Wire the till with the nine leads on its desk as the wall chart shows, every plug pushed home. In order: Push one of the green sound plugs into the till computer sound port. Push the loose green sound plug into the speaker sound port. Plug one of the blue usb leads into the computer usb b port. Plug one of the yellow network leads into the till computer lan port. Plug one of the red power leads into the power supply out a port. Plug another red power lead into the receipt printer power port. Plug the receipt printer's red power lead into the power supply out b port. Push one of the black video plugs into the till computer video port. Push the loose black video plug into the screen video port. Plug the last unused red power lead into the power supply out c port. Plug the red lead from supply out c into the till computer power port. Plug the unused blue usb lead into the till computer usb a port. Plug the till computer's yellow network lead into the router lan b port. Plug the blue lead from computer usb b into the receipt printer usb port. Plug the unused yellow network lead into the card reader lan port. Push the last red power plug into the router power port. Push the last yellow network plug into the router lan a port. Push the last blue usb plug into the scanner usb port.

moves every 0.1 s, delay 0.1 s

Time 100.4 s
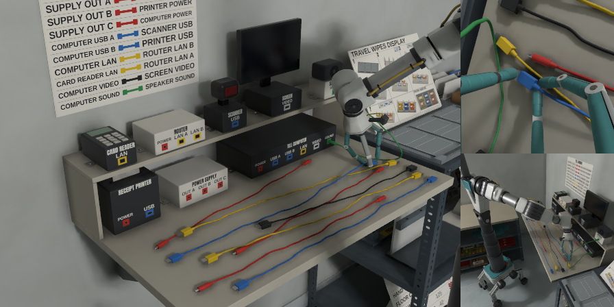C525 R604686634537590523424543451024t500462699i508504699m493505699e647568581

R496499496512500482500e461519506
R496499496512500482500e462519504
R496498497512500482500
R497499496512500481500
R498500496512500481500
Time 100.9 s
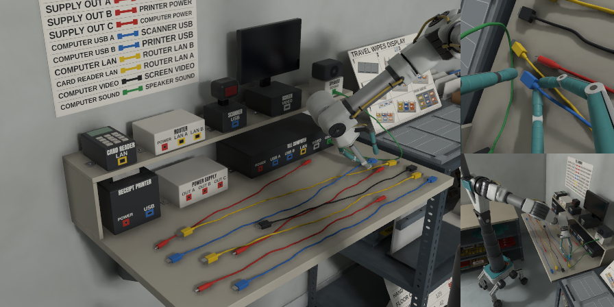C525 R604685634561569538442572463024t500462699i508504699m493505699e629578583

R497501496512500482500
R498501497512500482500m499500500
R498501497512500482500
R499501497512500482500
R498500497511500484500
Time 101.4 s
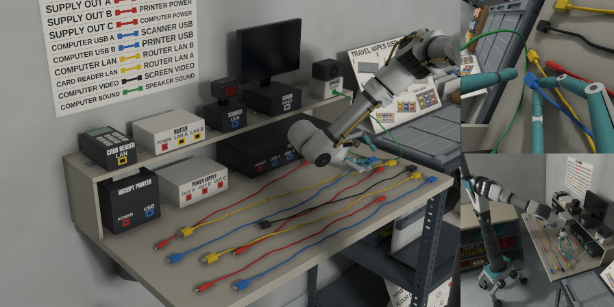C525 R604684634576545547462589476024t500462699i508504699m492505699e615587581

R499500497507500489500
hold
hold
hold
hold
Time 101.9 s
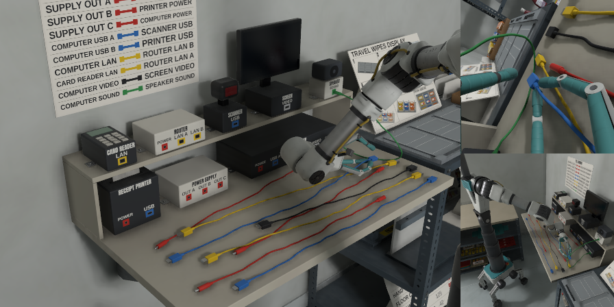C525 R603683633581531550474595483024t500462699i508504699m492505699e606594578

hold
R501498499
Rt500505501
Rt500504502
Rt500505501
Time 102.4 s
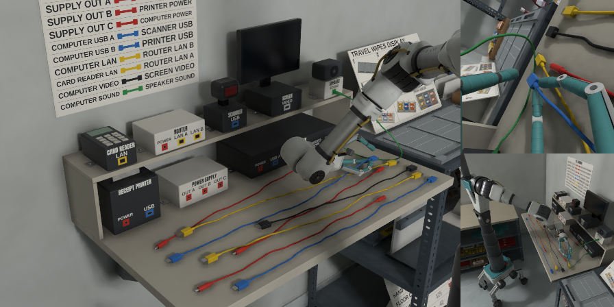C525 R603683633581531550474595483023t500465700i508504699m492505699e607594578

Rt500506501
Rt500508500
Rt500508500
Rt500508499
Rt500508499
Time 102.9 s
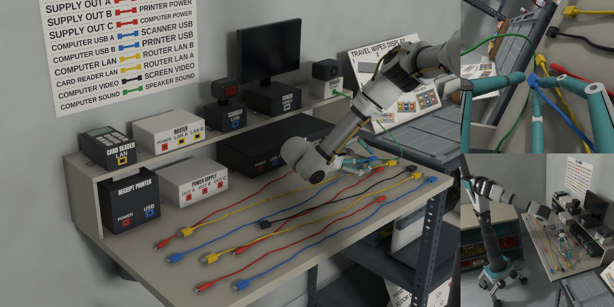C525 R603683633581531550474595483016t500476701i508504699m492505699e607594578

Rt500508499
Rt500507499
Rt500507499
Rt500504500
hold
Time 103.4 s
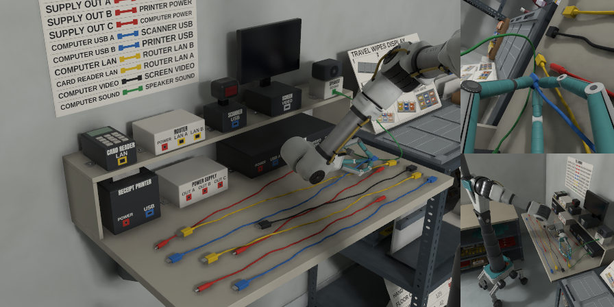C525 R603683633581531550474595483007t500488699i508504699m492505699e607594578

hold
Rt500503500i498499500m503498500
hold
Rm503498500
Rt500503500i497499500m505497500
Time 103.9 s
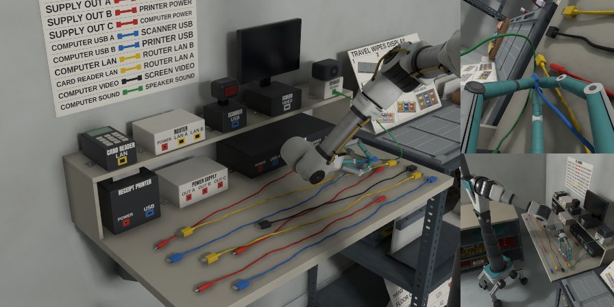C525 R603683633581531550474595483005t500490700i507504700m493504700e607594578

Rt500504499i495498499m506496499
Rt500505499i494497499m508495498
Rt500505498i493496498m508494496
Rt500506498i492496497
Rt500506497m506495496
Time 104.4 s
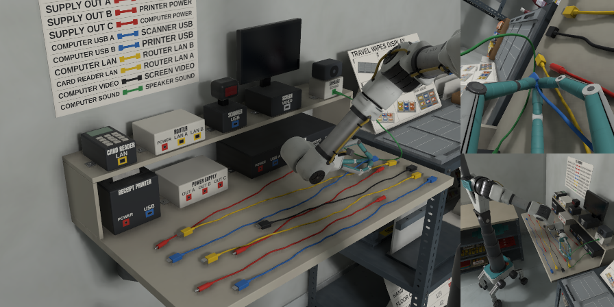C525 R603683633581531550474595483003t500491700i506504701m494504701e607594578

hold
hold
hold
R499490497
R497483496
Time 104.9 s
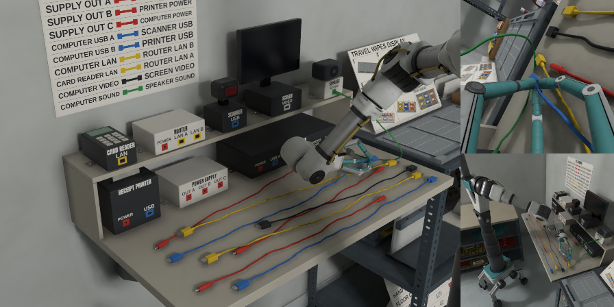C525 R603683633581531550474595483003t500492699i506504700m493504700e607594578

R493478492
R489479488
R486483486e494493501
R488487488501500500500
R493492492
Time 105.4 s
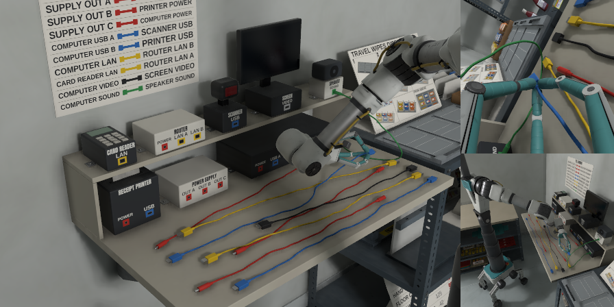C525 R599675630580531551474595483003t500492699i506504700m493504700e607590580

hold
hold
hold
R498498497499495499500
R495498495498490499500
R491498493497484499500
